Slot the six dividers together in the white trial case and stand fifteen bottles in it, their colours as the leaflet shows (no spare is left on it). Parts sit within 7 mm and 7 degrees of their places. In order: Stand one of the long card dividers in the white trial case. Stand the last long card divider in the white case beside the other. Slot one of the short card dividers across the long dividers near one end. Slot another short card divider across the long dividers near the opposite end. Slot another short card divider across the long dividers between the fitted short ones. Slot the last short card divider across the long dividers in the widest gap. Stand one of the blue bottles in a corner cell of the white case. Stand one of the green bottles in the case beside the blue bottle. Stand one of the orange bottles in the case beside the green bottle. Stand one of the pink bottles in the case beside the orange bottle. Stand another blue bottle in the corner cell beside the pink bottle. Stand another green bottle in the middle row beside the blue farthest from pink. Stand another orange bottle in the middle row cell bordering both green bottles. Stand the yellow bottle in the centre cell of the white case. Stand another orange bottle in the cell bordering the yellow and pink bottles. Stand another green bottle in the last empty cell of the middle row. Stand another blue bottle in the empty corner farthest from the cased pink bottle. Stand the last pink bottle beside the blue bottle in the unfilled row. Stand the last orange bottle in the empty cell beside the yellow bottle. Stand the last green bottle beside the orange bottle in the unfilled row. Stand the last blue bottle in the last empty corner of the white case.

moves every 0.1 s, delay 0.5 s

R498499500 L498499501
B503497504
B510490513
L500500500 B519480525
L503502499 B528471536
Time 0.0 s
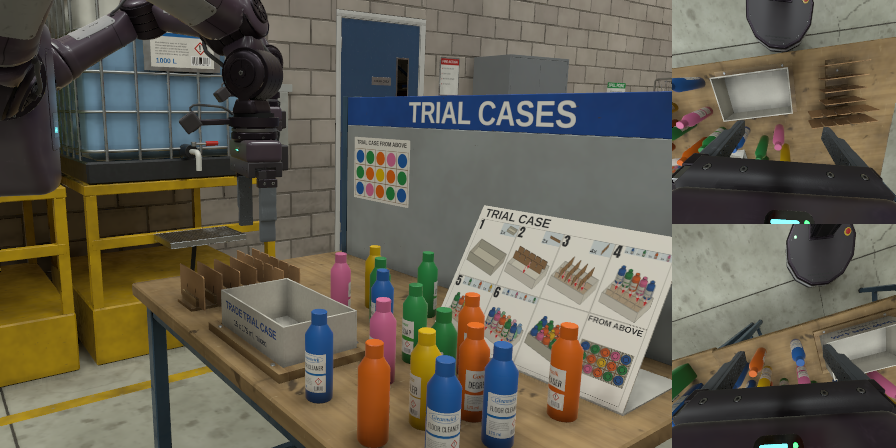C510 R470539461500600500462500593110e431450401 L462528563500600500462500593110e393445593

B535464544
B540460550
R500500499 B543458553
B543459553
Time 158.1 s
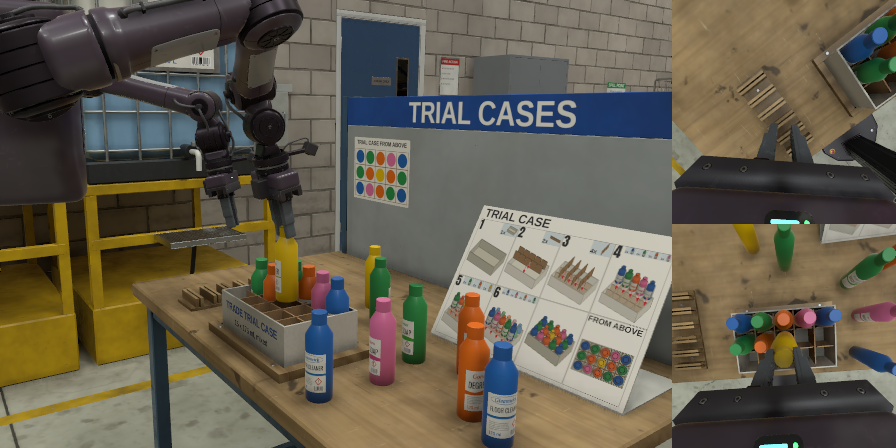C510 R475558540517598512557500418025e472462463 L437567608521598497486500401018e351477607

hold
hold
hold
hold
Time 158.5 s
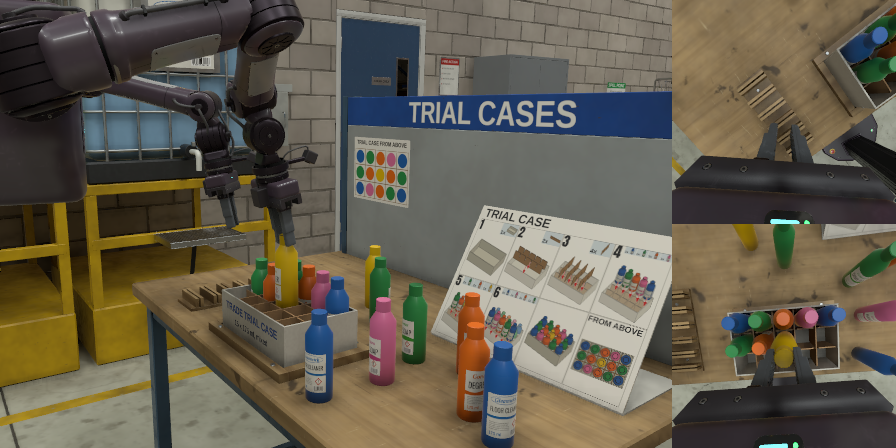C510 R475561540518598512557500418025e473464464 L437567608521598497486500401018e351477607

R500498498
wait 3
R499513498
R499527498
R499534498
R500533499
R500524498
R499514498500500500513
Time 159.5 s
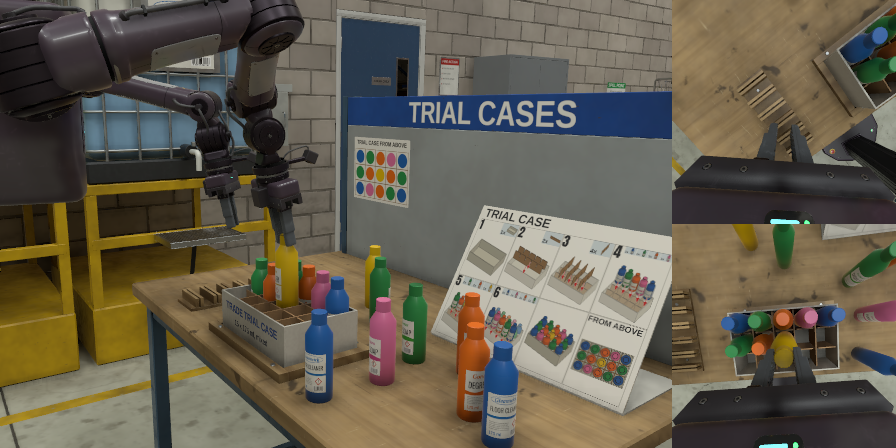C510 R475561540517598512557500418025e473464464 L437567608521598497486500401018e351477607

hold
R499500498
hold
hold
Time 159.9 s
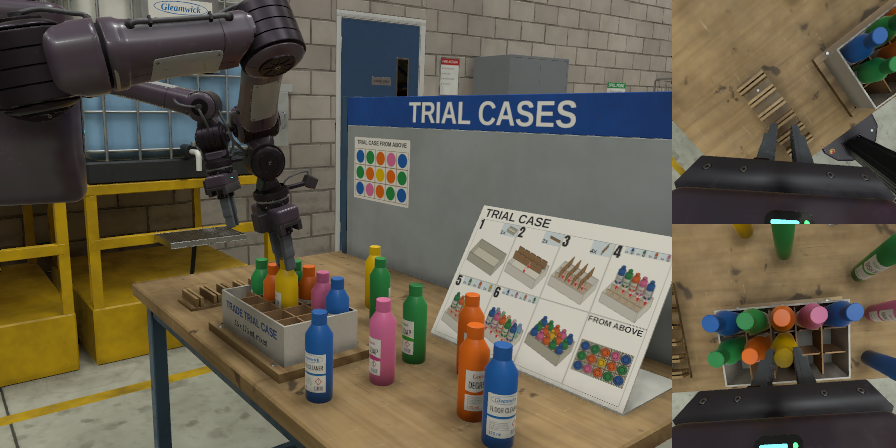C510 R475575540517598511557500418025e473472466 L437567608521598497486500401018e351477607

hold
R500497498
R499484498e498489500
R502471496
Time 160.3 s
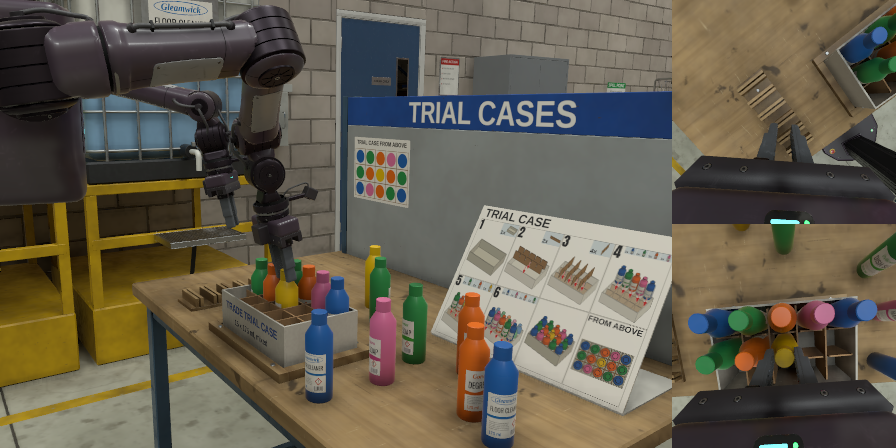C510 R475579539517598511557499418035e473475467 L437567608521598497486500401018e351477607

R514472484
R528481471
R537490464
R539496461
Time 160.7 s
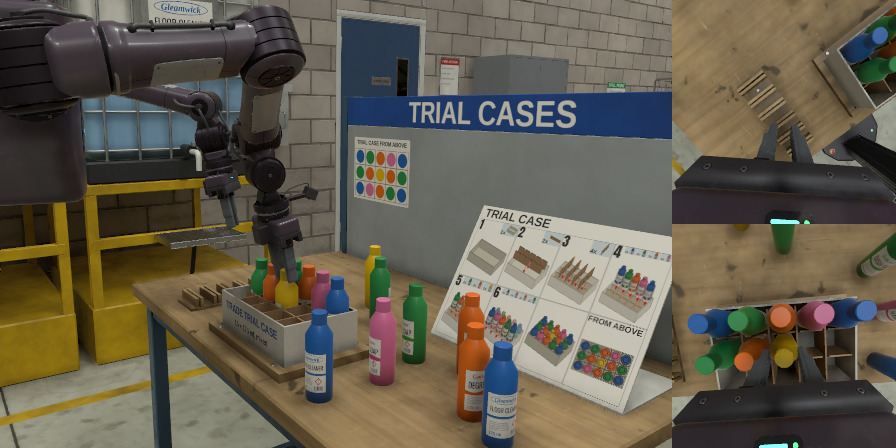C510 R475579539517598511557499418038e473474467 L437567608521598497486500401018e351477607

R539498461
R538498462e505495469
R538497462
R538497462
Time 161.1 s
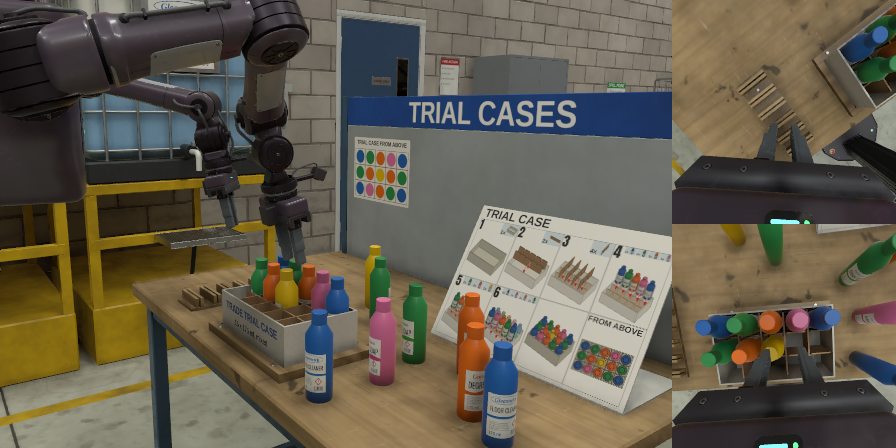C510 R481568533518598511557499418038e476467459 L437567608521598497486500401018e351477607

R538498461
R539497462
R539497461e501508475
R539498461e501511478
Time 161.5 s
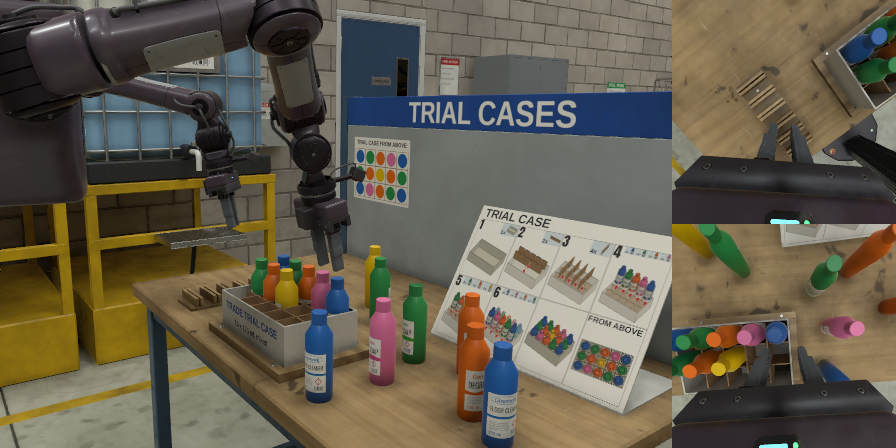C510 R501567514517598512557500418038e480464439 L437567608521598497486500401018e351477607

R538498461e501514481
R538497462
R538498461e501511491
R538498463e502513496
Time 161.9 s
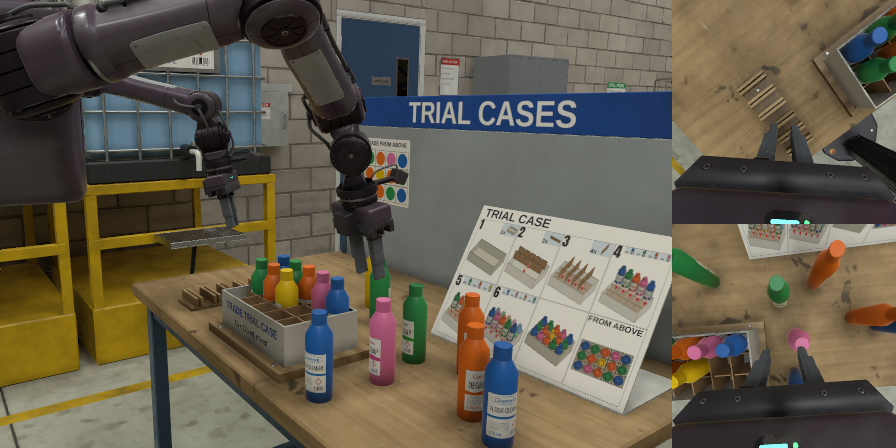C510 R517566500517598512557500418038e480464429 L437567608521598497486500401018e351477607

R536503464e502511501
R532507468e503513506
R519512480e503516506
R505515493e503516506
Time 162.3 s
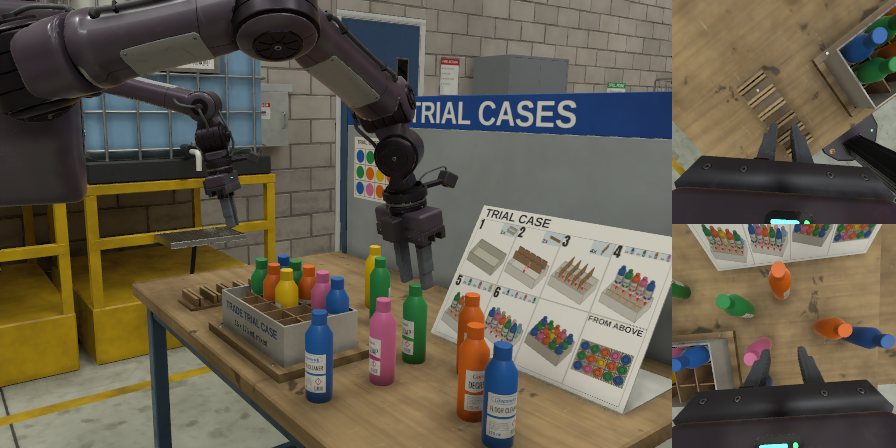C510 R535566483517598511557500418038e481469419 L437567608521598497486500401018e351477607

R499510499e502509505
hold
hold
hold
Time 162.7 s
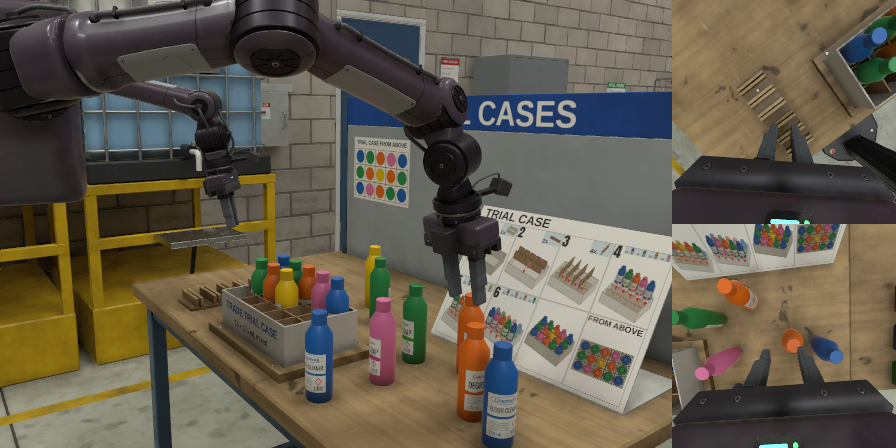C510 R551567468517598512557500418038e481474418 L437567608521598497486500401018e351477607

hold
hold
hold
R499500500
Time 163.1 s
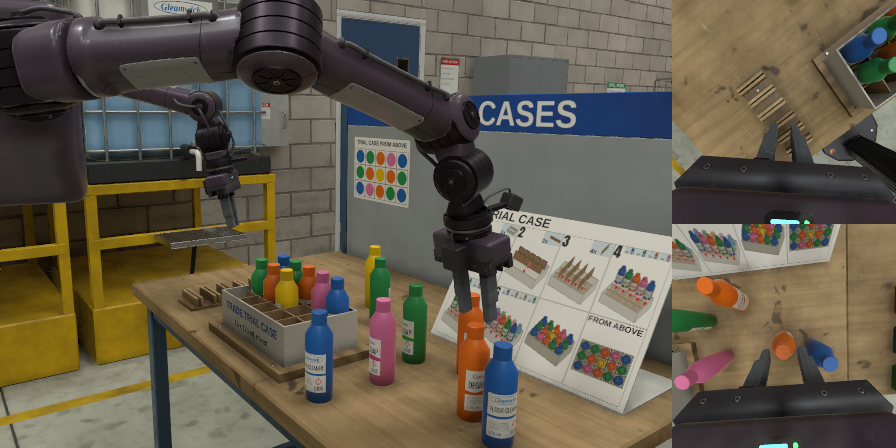C510 R553572466517598511557500418038e482478418 L437567608521598497486500401018e351477607

hold
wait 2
R498508499
R498518500501501500500
R498520499
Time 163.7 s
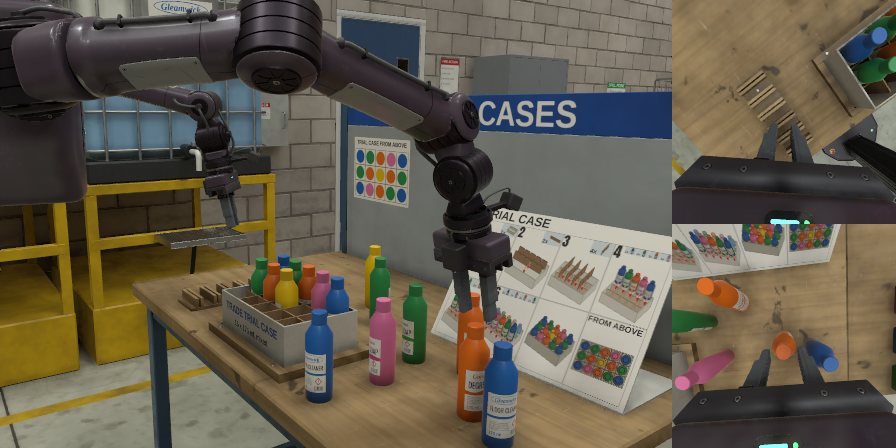C510 R553572466517598511557500418038e482478418 L437567608521598497486500401018e351477607

R498515499500500500500
R498508499
hold
hold
R499499499500500500483
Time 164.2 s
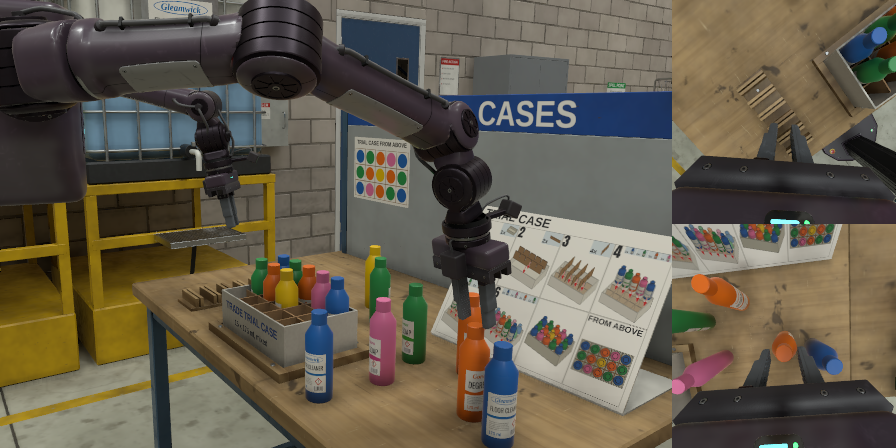C510 R553577466517598512556500417038e482481419 L437567608521598497486500401018e351477607

hold
hold
hold
hold
hold
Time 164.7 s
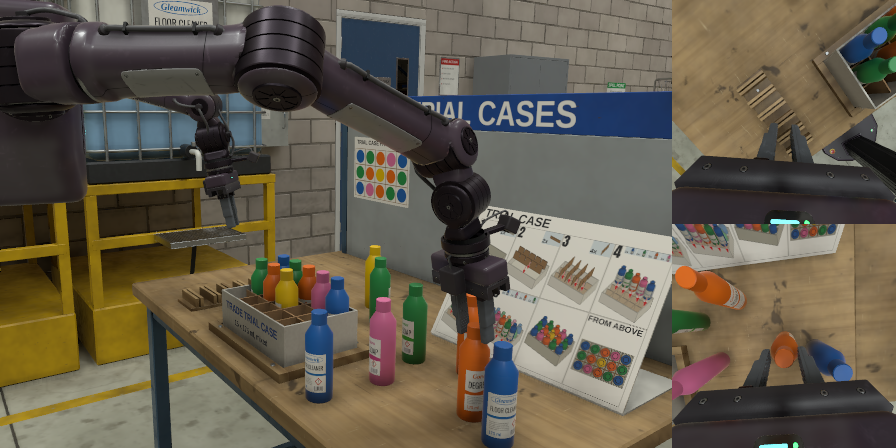C510 R553580466517598512556500417038e482482420 L437567608521598497486500401018e351477607

R498496499
R497484500500500500495
R496469501
R486459504
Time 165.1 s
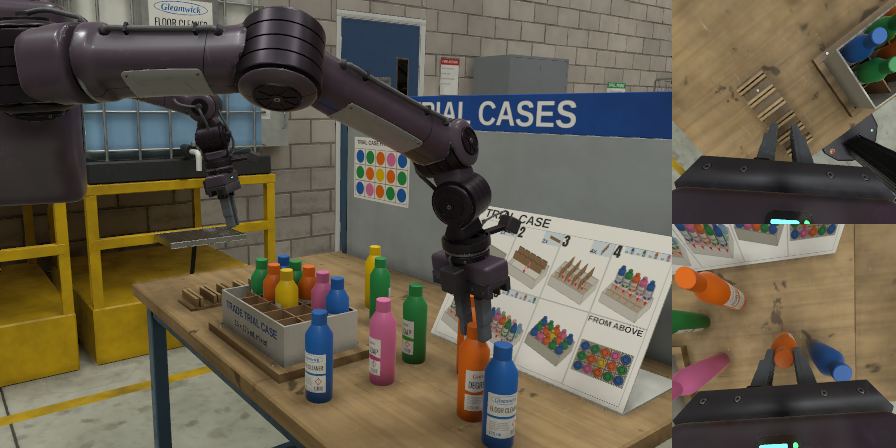C510 R553580466517598512556500417025e482482420 L437567608521598497486500401018e351477607

R474457508
R464463512
R458471516
R456476519e495487492
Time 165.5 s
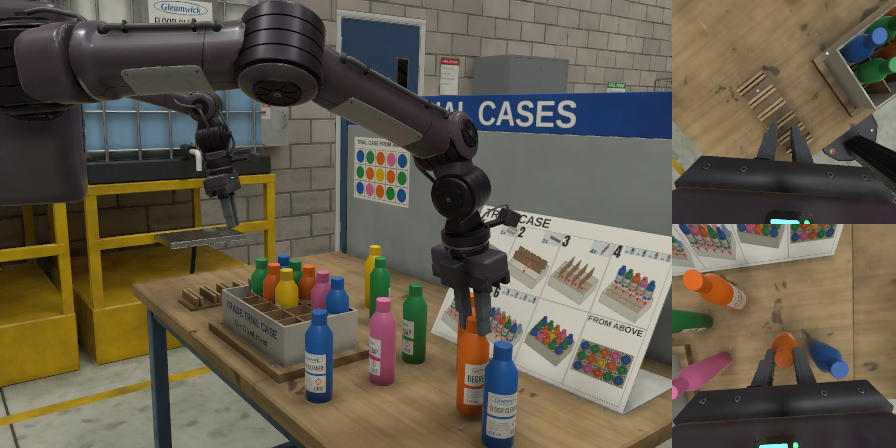C510 R552576467517598511556500417025e482481419 L437567608521598497486500401018e351477607

R456477521e496487496
R456479523e498490501
R456481526e500492506
R458483529e502491514
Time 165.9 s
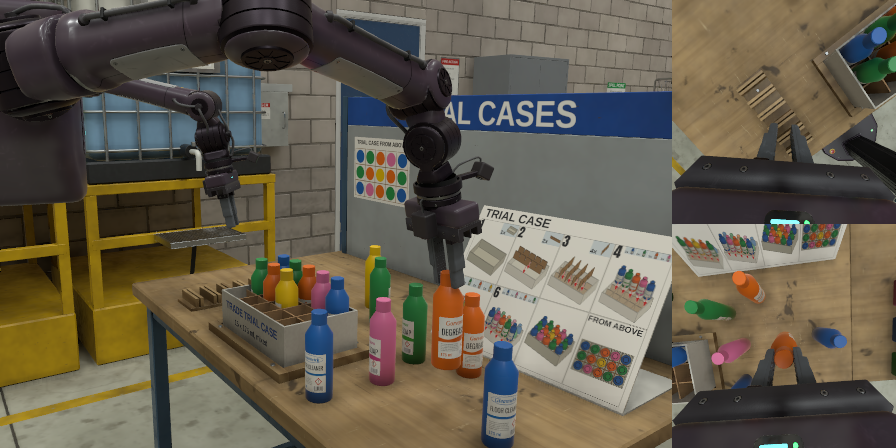C510 R540559471518598511556500417025e479472411 L437566608521598497486500401018e351477607

R459485533e503486523
R461487536e502481528
R464489537e502484533
R466492539e501485538
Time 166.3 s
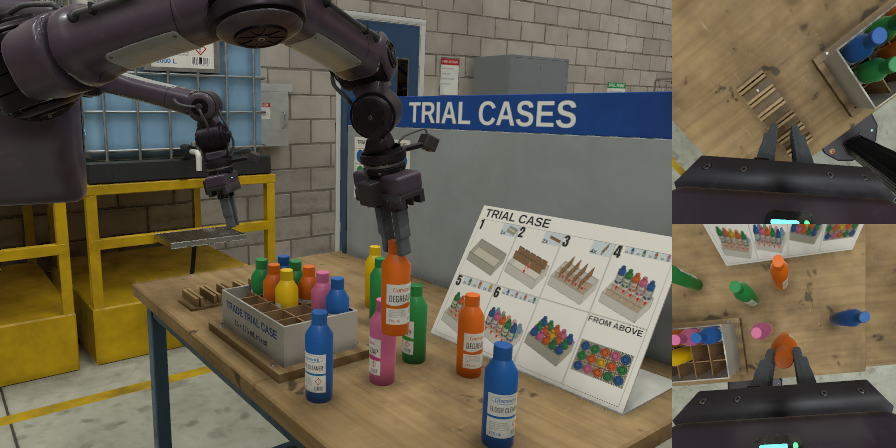C510 R521550481517598511556500417025e477467407 L437567608521598497486500401018e351477607

R468494542e499485543
R471495544e497488546
R473498544
R475503542
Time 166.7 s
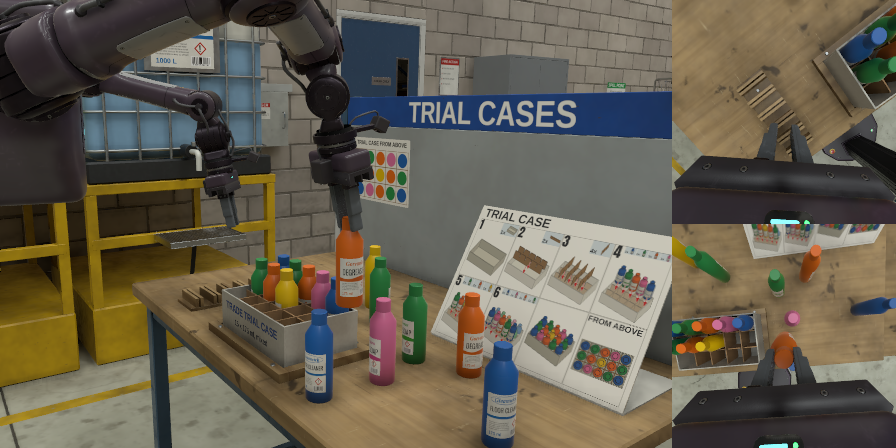C510 R503544496517598511556500417025e478461415 L437567608521598497486500401018e351477607

R478509537
R487513522
R496514506
R500509498
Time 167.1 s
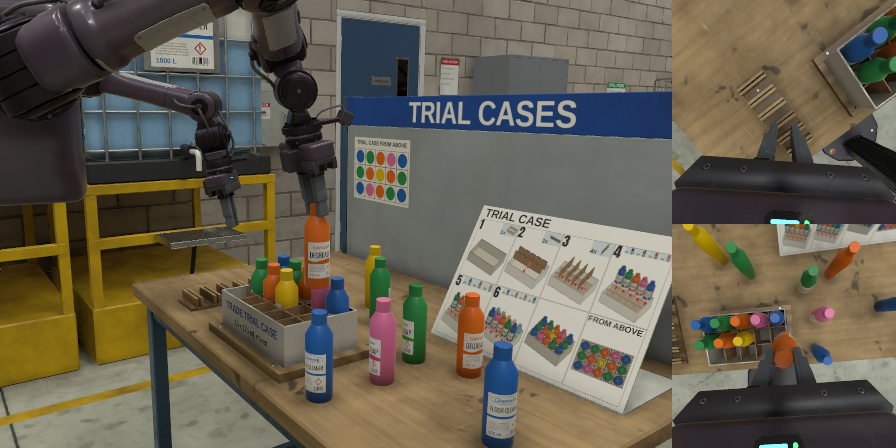C510 R490542516517598511556500417025e477454434 L437567608521598497486500401018e351477607

hold
hold
hold
R499508499
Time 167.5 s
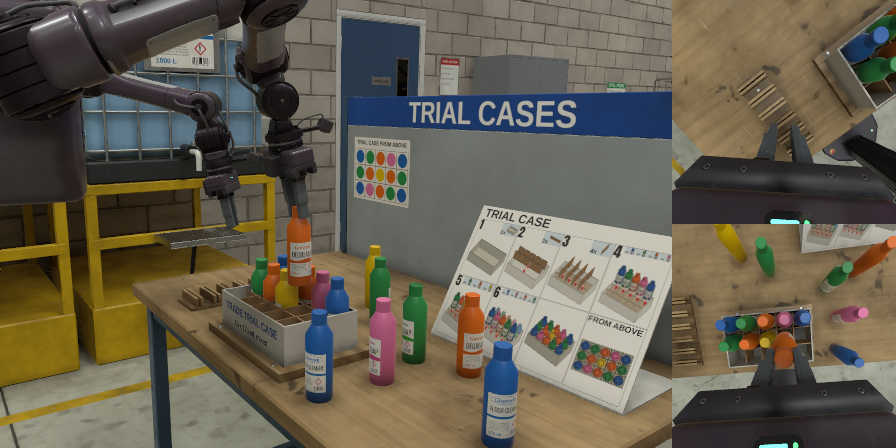C510 R482547530517598511556500417025e475456450 L437567609521598497486500401018e351477607

R500517498
R500519497
R500516497
R499513497
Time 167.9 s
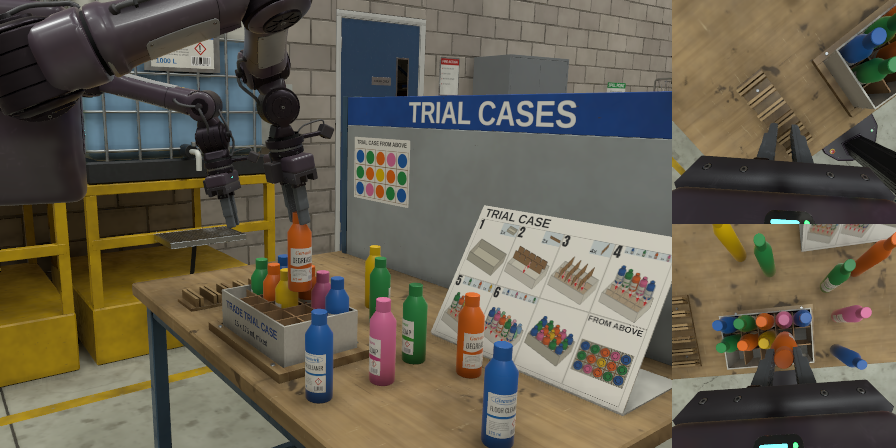C510 R482548529517598512556500417025e476458450 L437566608521598497486500401018e351477607

R499509499
R499508499
R499507498
R499504498
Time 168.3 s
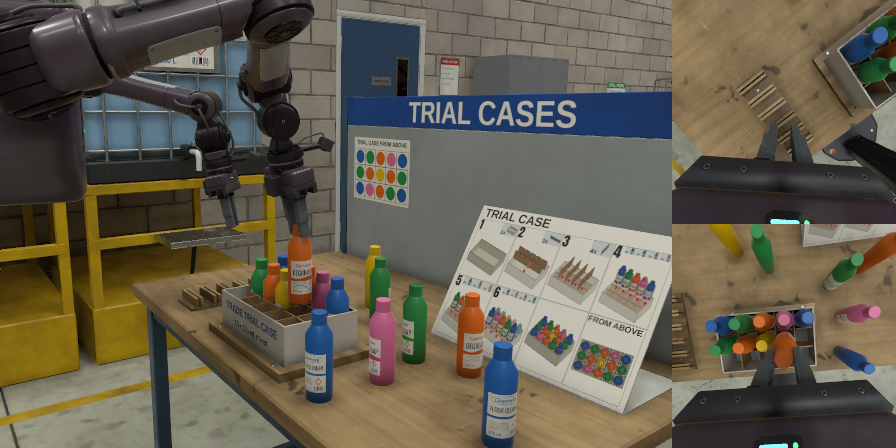C510 R482556529517598511556500417025e477461451 L437567608521598497486500401018e351477607

hold
hold
hold
hold
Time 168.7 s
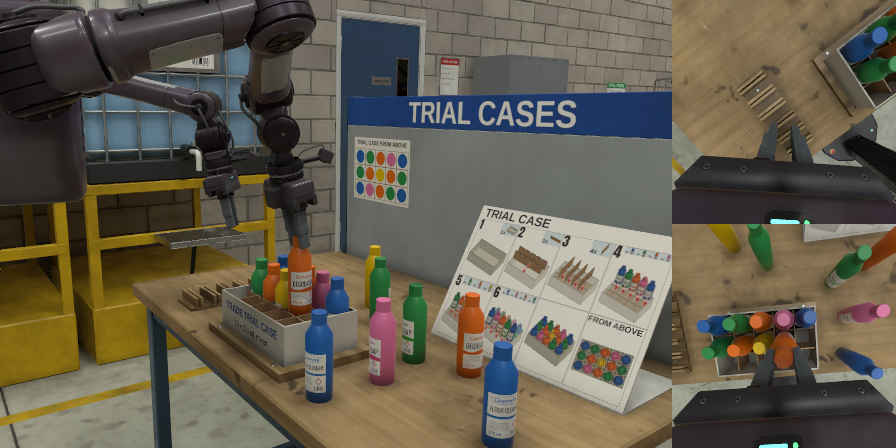C510 R482561529517598511556500417025e477464452 L437567608521598497486500401018e351477607

hold
R500498498
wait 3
R499508498
R499518498
R499526498e501513507
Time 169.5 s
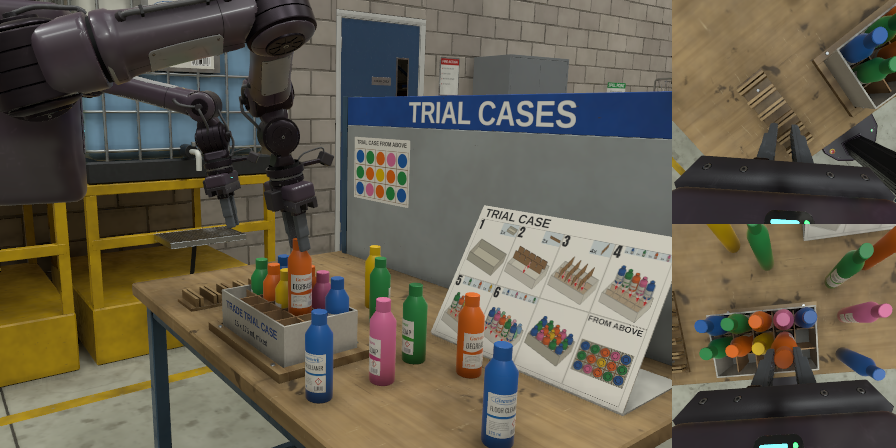C510 R482561529517598511556500417025e478465452 L437567608521598497486500401018e351477607

R500528499e500513509
R499526499
R499520498
R499512498
R499508498501500499513
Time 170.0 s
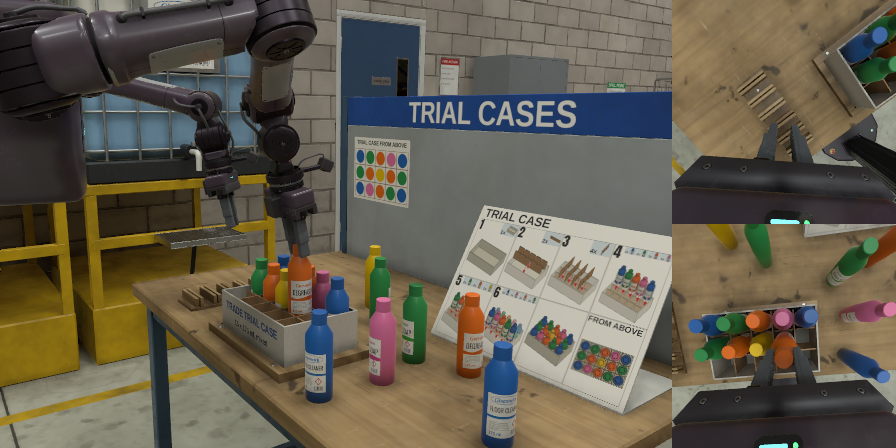C510 R482567529517598512556500417025e478468454 L437567608521598497486500401018e351477607

hold
R499500498500500500500
hold
hold
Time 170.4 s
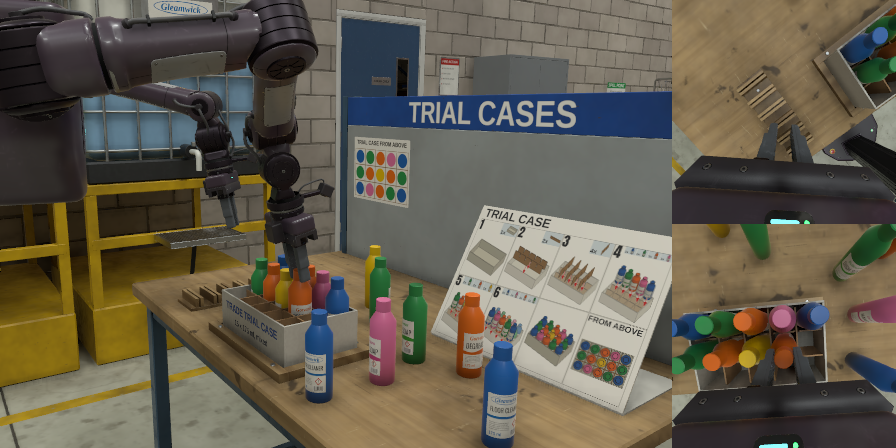C510 R482577529517598511556500417025e478473456 L437567608521598497486500401018e351477607

hold
R500496499
R500484499
R503473498501501499500
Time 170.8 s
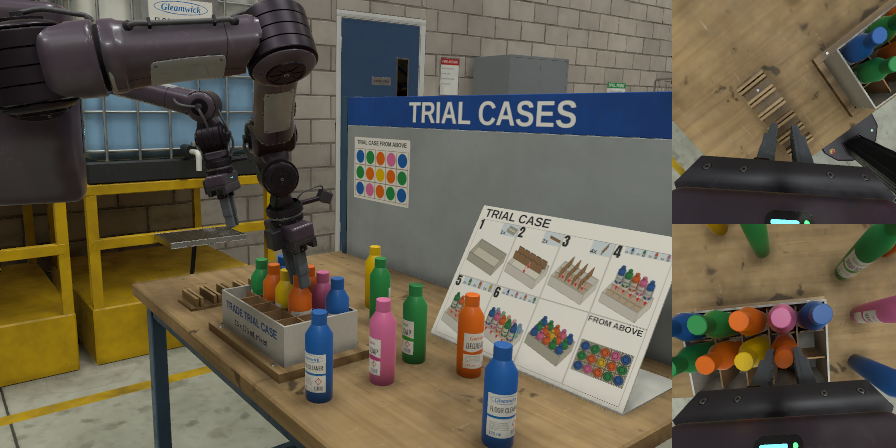C510 R482579529518598512556500417025e478474456 L437567608521598497486500401018e351477607

R518473495502504497500
R536478492503506495500
R547487490503506495500
R551493489503506495500
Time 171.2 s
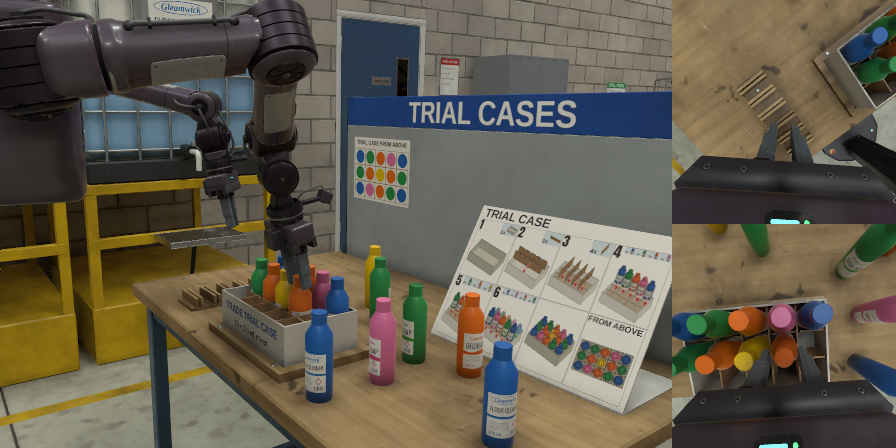C510 R482579529518598512556500417038e478474456 L437567608521598497486500401018e351477607

R552496488503506494500
R551496489503506494500e501500494
R551495489503506494500
R550495489503506494500
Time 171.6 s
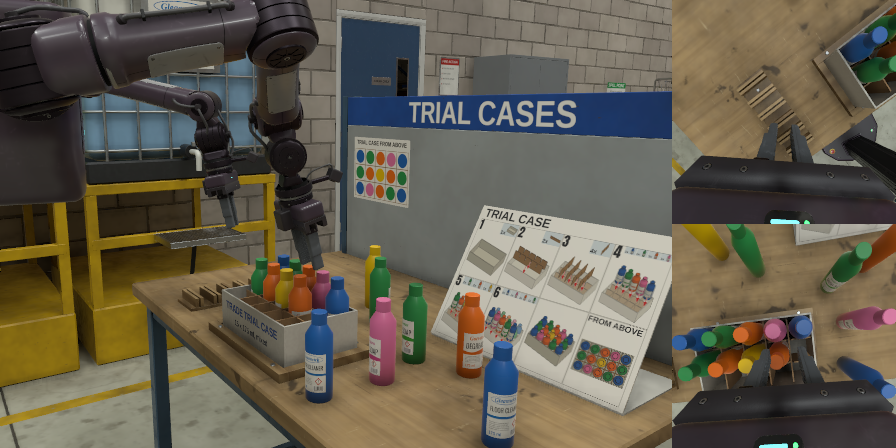C510 R491568527523596513552500415038e479469451 L437567608521598497486500401018e351477607

R547501489502506494500
R542507490502506494500
R525511494502504496500
R508514497501502497500e502518503
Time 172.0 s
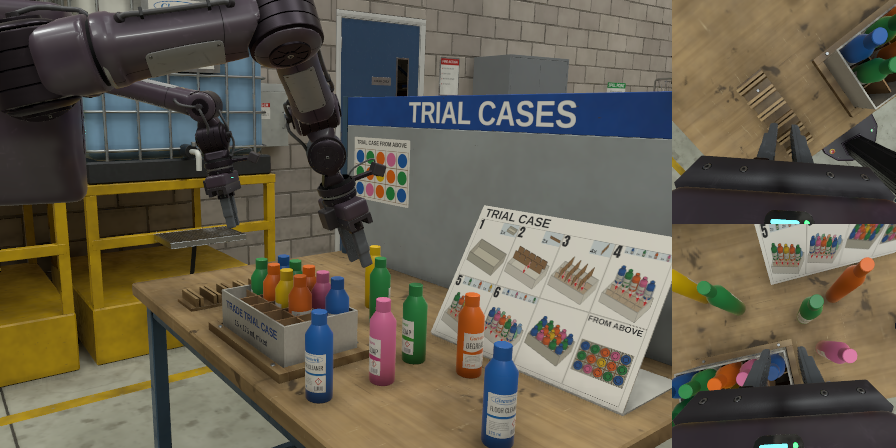C510 R514566523531594515544500410038e480469446 L437567608521598497486500401018e351477607

R499509498e502515502
R498502498
hold
hold
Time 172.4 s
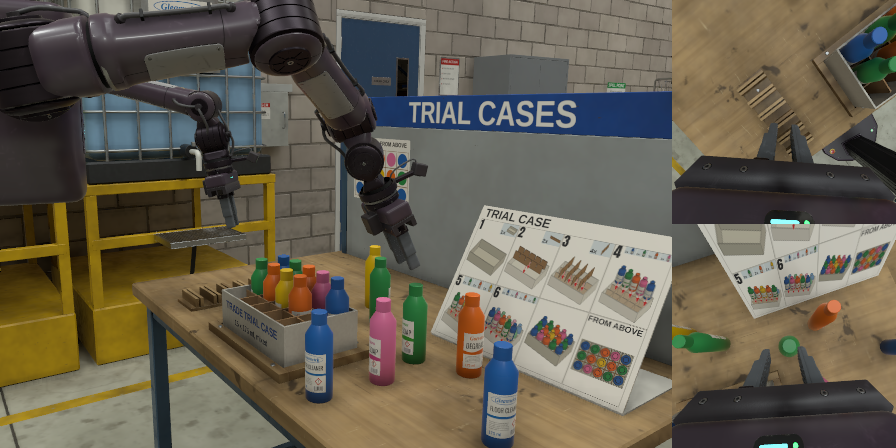C510 R535567519541590515535500406038e481472446 L437567608521598497486500401018e351477607

R499509499
R500519499501500501500
R499520499
R499515499
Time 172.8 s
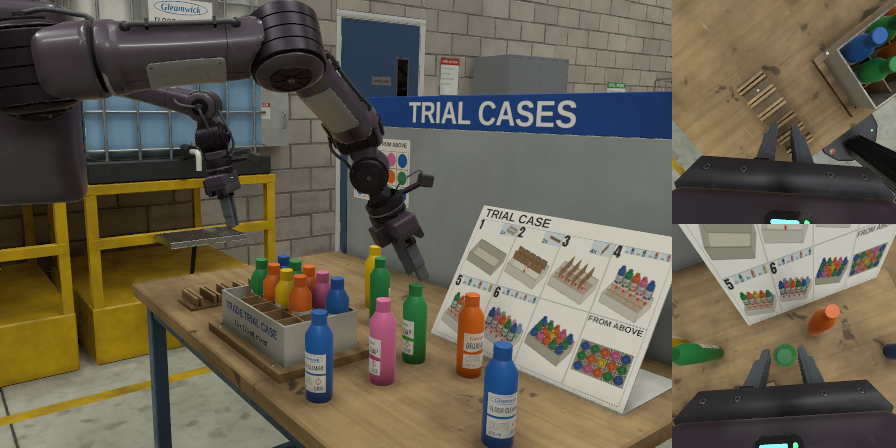C510 R538571519543589515533499406038e481476445 L437567608521598497486500401018e351477607

R499508498
hold
hold
R499499498500500500483
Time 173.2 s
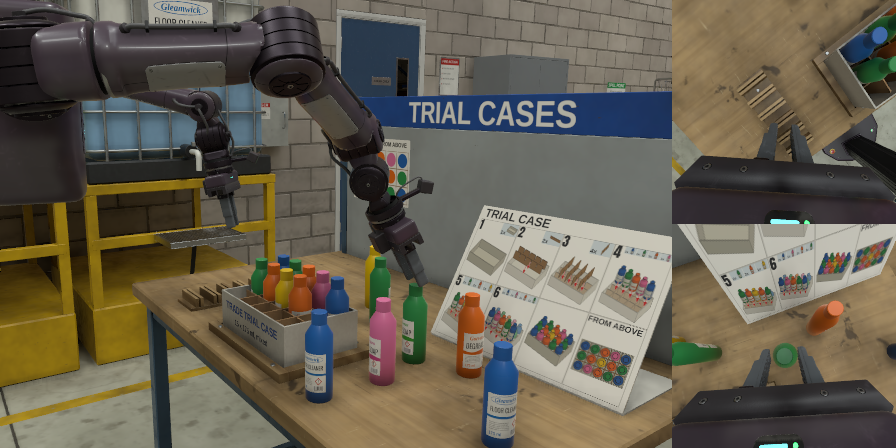C510 R538575519543589515533500406038e482479446 L437567608521598497486500401018e351477607

hold
hold
R499500499
hold
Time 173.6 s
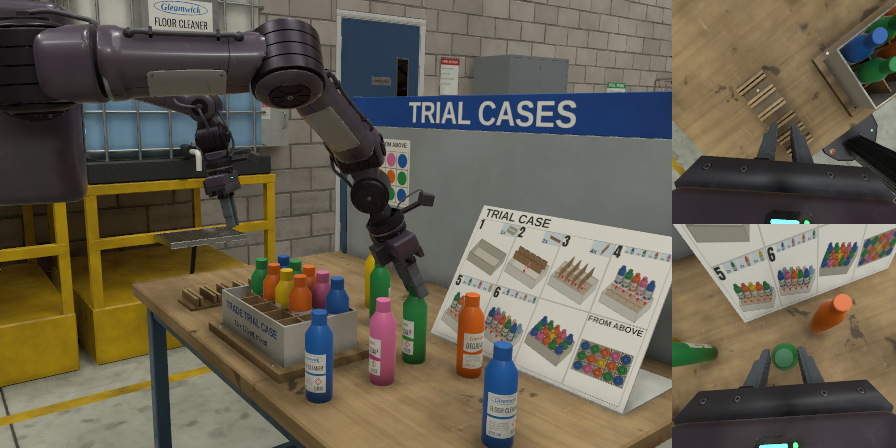C510 R538580519543589515533500406038e482482447 L437567608521598497486500401018e351477607

hold
R499497499500500500495
R499484499
R499468499
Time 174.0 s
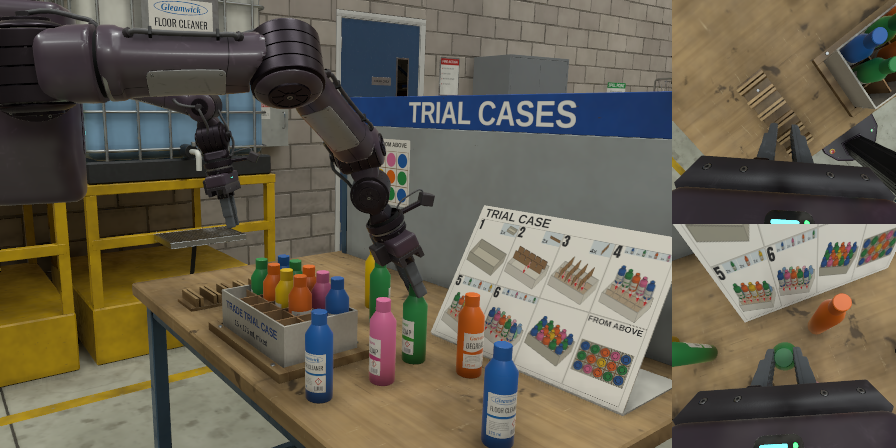C510 R538580519542589515533500406025e482482447 L437567608521598497486500401018e351477607

R496455498
R491448498
R484447498
R475452498e495473491
R465459498e495476492
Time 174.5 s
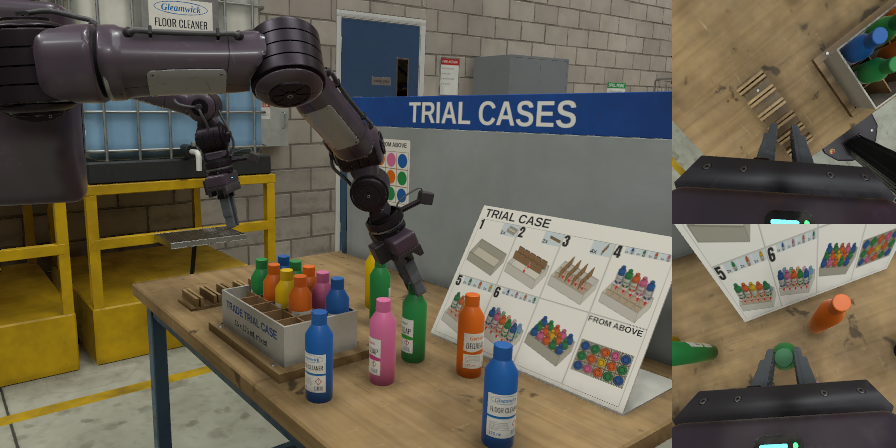C510 R538577519542589515534500406025e482480447 L437567608521598497486500401018e351477607

R458466498e495480493
R453473499e495483496
R449479498e495486499
R447484498e494486503
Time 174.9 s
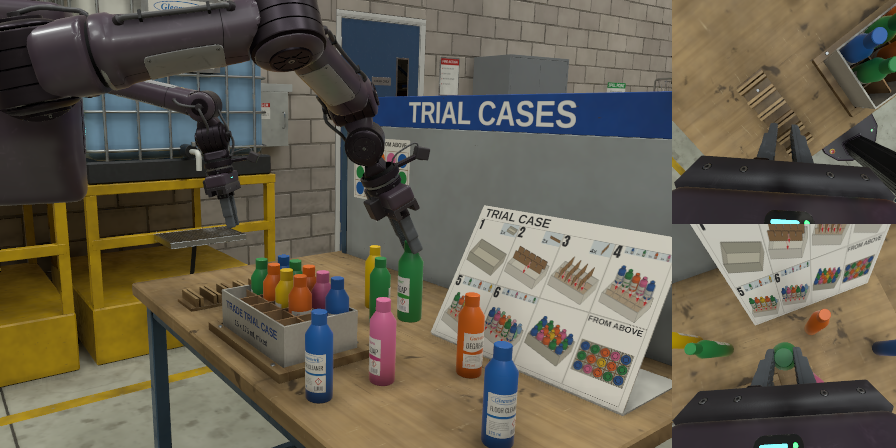C510 R534556519543589515533500406025e481469441 L437567608521598497486500401018e351477607

R449489499e491481508
R456507499e494489513
R466525498e500503515
R482528498500500500500
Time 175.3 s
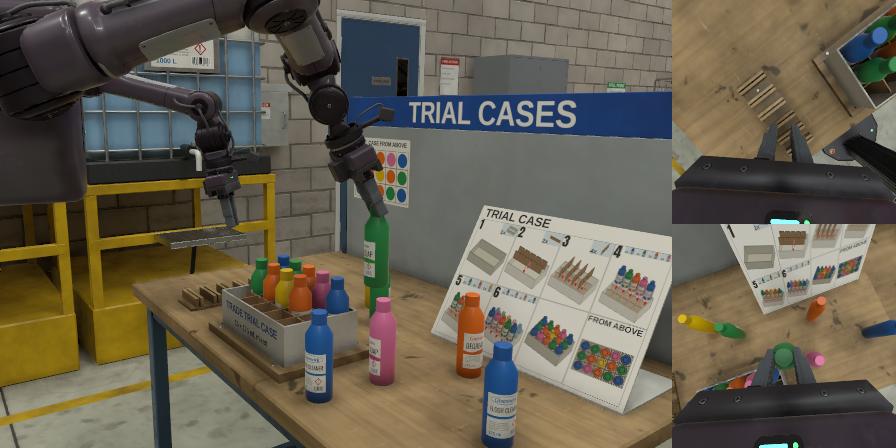C510 R516541519543589515534500406025e479459437 L437567608521598497486500401018e351477607

R494520499
R499510498
hold
hold
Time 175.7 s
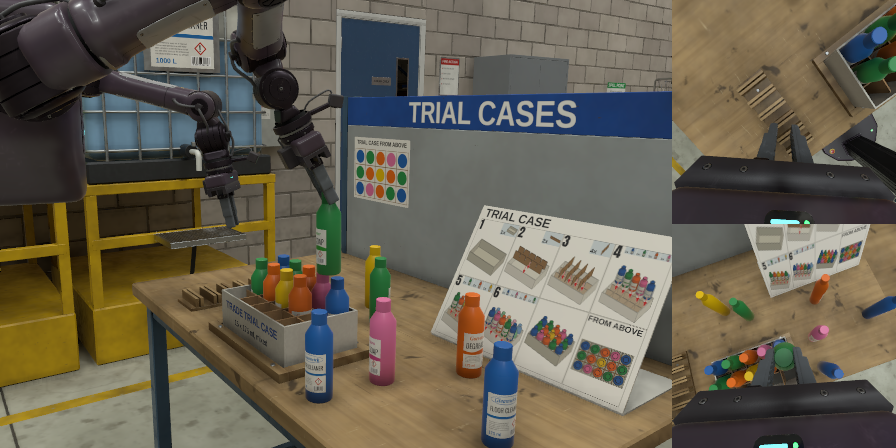C510 R495538518543589515533500406025e476452439 L437566608521598497486500401018e351477607

R498498499
hold
hold
hold
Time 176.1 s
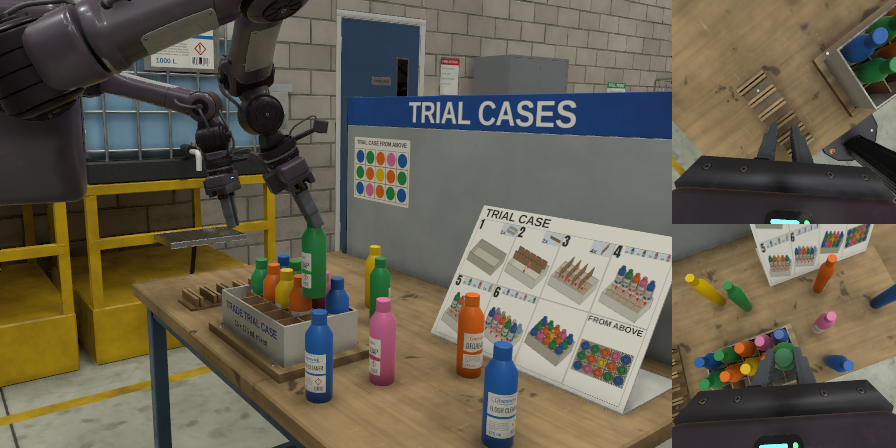C510 R490548518543589515533500406025e477456442 L437567608520598497486500401018e351477607

R500500498
hold
hold
R499498499
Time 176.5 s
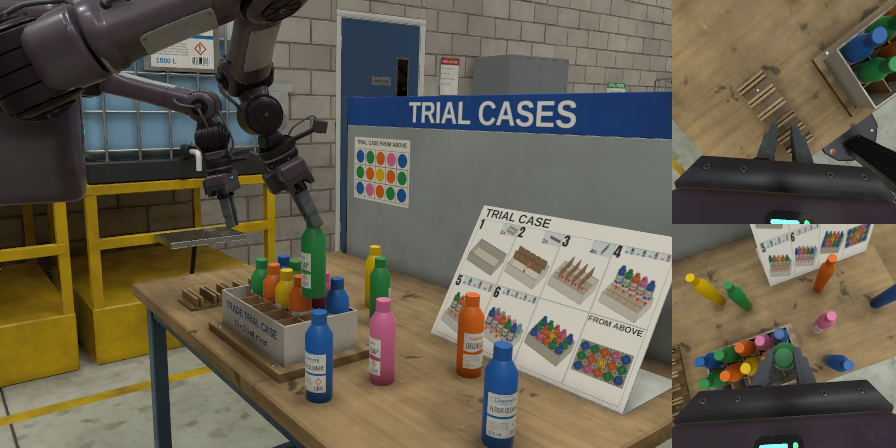C510 R490547518543589515533500406025e477456442 L437567608521598497486500401018e351477607

hold
R500504499
R500513499
R500518498
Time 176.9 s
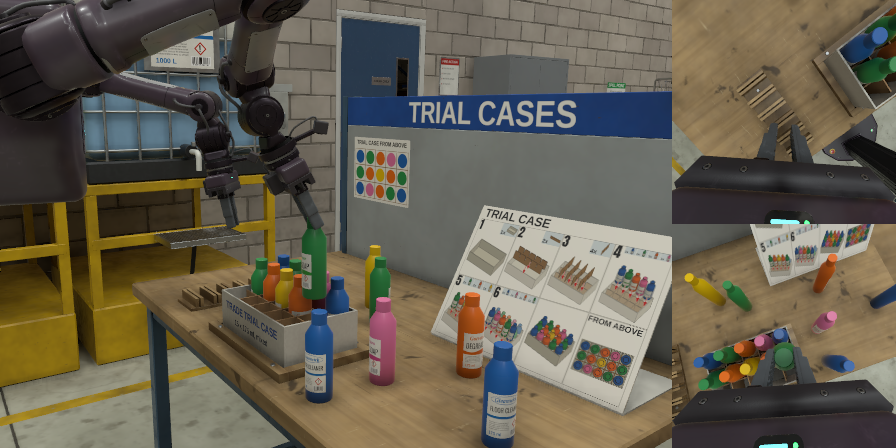C510 R490548518543589515533500406025e477456442 L437567608521598497486500401018e351477607

R500518498
R500514498
R499510498
R499508498
R499508498
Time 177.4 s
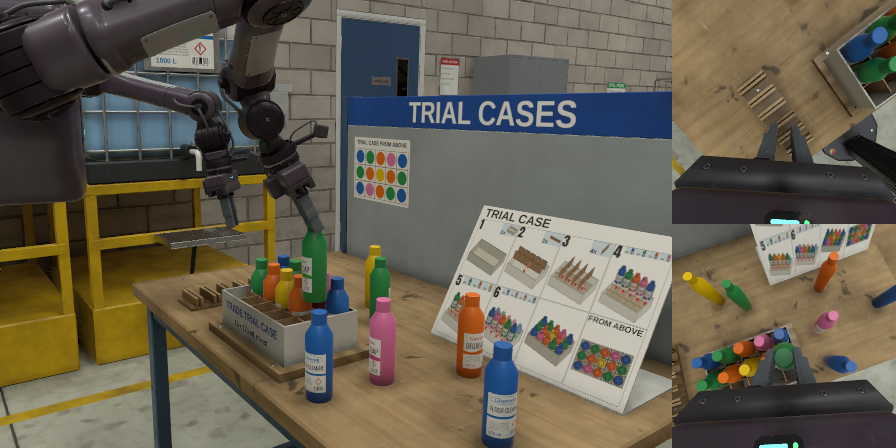C510 R490551519543589515533500406025e477457443 L437567608521598497486500401018e351477607

R499506499
R499502499
hold
hold
